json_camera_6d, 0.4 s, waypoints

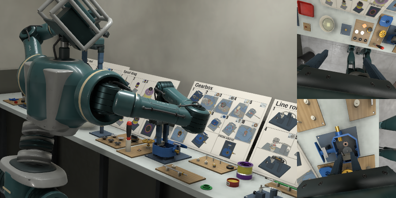R 55 165 1898, -4 98 21, -75 10 -65, 24. L -246 -148 2056, -5 98 20, 64 19 -74, 110. Base. Camera 1416, 5 -98 -20
{"right": {"position": [0.055, 0.165, 1.898], "rotation": [0.661, 0.184, -0.728, -0.749, 0.103, -0.654], "gripper": 0.024}, "left": {"position": [-0.246, -0.148, 2.056], "rotation": [0.763, -0.093, 0.639, 0.644, 0.187, -0.742], "gripper": 0.110}, "base": [0.000, 0.000, 0.000]}

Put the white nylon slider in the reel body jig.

{"right": {"position": [0.055, 0.172, 1.901], "rotation": [0.661, 0.183, -0.728, -0.749, 0.103, -0.654], "gripper": 0.016}, "left": {"position": [-0.245, -0.148, 2.056], "rotation": [0.763, -0.093, 0.639, 0.644, 0.187, -0.742], "gripper": 0.110}, "base": [0.000, 0.000, 0.000]}
